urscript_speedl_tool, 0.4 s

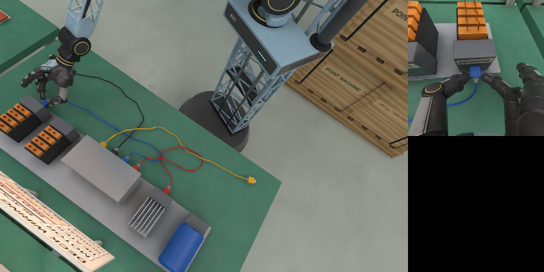R -465 912 513, -47 73 -50, -75 -4 66, 25, tips 0 -25 175, 30 95 176, 0 22 178, -30 104 173. Base. Camera 1825, 19 90 40, 98 -21 0

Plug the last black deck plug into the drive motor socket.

speedl(in_tool([-0.030, 0.048, -0.095, -0.45, -0.01, 0.45]), a=5)
rq_move(200)
set_thumb([0.000, -0.007, 0.000])
set_index([0.000, 0.043, -0.024])
set_middle([0.000, 0.008, 0.000])
set_ring([0.000, 0.030, -0.023])
set_base([0.000, 0.000, 0.000])
